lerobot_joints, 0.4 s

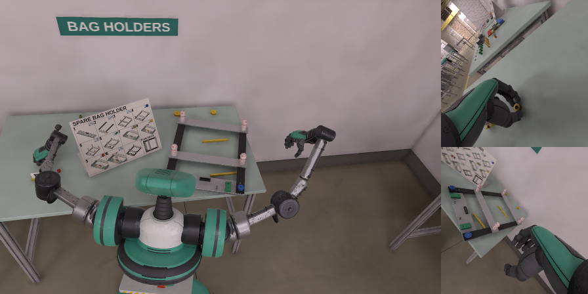R joints 129 66 -51 55 90 -116 -36, 473 -522 356, 0 1 -100, 83 56 1, 45, tips 15 17 124, 21 76 125, 4 76 125, -13 77 122, -28 79 109. L joints 121 72 -116 63 62 -86 98, 504 689 16, 0 1 -100, 26 -97 -1, 16, tips 15 -32 125, 25 -65 127, 6 -61 126, -10 -40 66, -22 -39 59. Torso joints 131. Base. Camera -580 -136 1401, 70 -4 -72, 6 -99 11
{"right_j1.pos": 128.5, "right_j2.pos": 66.3, "right_j3.pos": -51.2, "right_j4.pos": 55.0, "right_j5.pos": 90.1, "right_j6.pos": -115.9, "right_j7.pos": -36.4, "right_grip.pos": 46, "right_thumb_x.pos": 15.1, "right_thumb_y.pos": 16.8, "right_thumb_z.pos": 124.3, "right_index_x.pos": 21.0, "right_index_y.pos": 76.4, "right_index_z.pos": 125.0, "right_middle_x.pos": 3.6, "right_middle_y.pos": 76.4, "right_middle_z.pos": 125.1, "right_ring_x.pos": -13.0, "right_ring_y.pos": 76.8, "right_ring_z.pos": 122.0, "right_little_x.pos": -27.6, "right_little_y.pos": 78.8, "right_little_z.pos": 108.9, "left_j1.pos": 121.2, "left_j2.pos": 72.1, "left_j3.pos": -116.0, "left_j4.pos": 62.6, "left_j5.pos": 62.0, "left_j6.pos": -85.6, "left_j7.pos": 98.3, "left_grip.pos": 17, "left_thumb_x.pos": 14.9, "left_thumb_y.pos": -31.8, "left_thumb_z.pos": 124.7, "left_index_x.pos": 24.6, "left_index_y.pos": -65.2, "left_index_z.pos": 127.0, "left_middle_x.pos": 6.2, "left_middle_y.pos": -61.0, "left_middle_z.pos": 125.9, "left_ring_x.pos": -9.8, "left_ring_y.pos": -40.2, "left_ring_z.pos": 65.9, "left_little_x.pos": -21.6, "left_little_y.pos": -39.1, "left_little_z.pos": 59.4, "t1.pos": 131.4, "forward.pos": 0.0, "left.pos": 0.0, "turn_left.pos": 0.0}

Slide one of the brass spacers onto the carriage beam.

{"right_j1.pos": 128.6, "right_j2.pos": 66.1, "right_j3.pos": -51.2, "right_j4.pos": 55.1, "right_j5.pos": 90.1, "right_j6.pos": -115.9, "right_j7.pos": -36.3, "right_grip.pos": 46, "right_thumb_x.pos": 15.1, "right_thumb_y.pos": 16.8, "right_thumb_z.pos": 124.3, "right_index_x.pos": 21.0, "right_index_y.pos": 76.4, "right_index_z.pos": 125.0, "right_middle_x.pos": 3.6, "right_middle_y.pos": 76.4, "right_middle_z.pos": 125.1, "right_ring_x.pos": -13.0, "right_ring_y.pos": 76.8, "right_ring_z.pos": 122.0, "right_little_x.pos": -27.6, "right_little_y.pos": 78.8, "right_little_z.pos": 108.9, "left_j1.pos": 120.6, "left_j2.pos": 71.8, "left_j3.pos": -116.2, "left_j4.pos": 62.1, "left_j5.pos": 62.7, "left_j6.pos": -85.2, "left_j7.pos": 98.0, "left_grip.pos": 0, "left_thumb_x.pos": 15.8, "left_thumb_y.pos": -43.3, "left_thumb_z.pos": 121.3, "left_index_x.pos": 22.9, "left_index_y.pos": -54.9, "left_index_z.pos": 123.7, "left_middle_x.pos": 6.1, "left_middle_y.pos": -55.3, "left_middle_z.pos": 122.9, "left_ring_x.pos": -9.8, "left_ring_y.pos": -40.2, "left_ring_z.pos": 62.9, "left_little_x.pos": -20.6, "left_little_y.pos": -39.1, "left_little_z.pos": 57.4, "t1.pos": 131.0, "forward.pos": 0.0, "left.pos": -0.1, "turn_left.pos": 0.0}
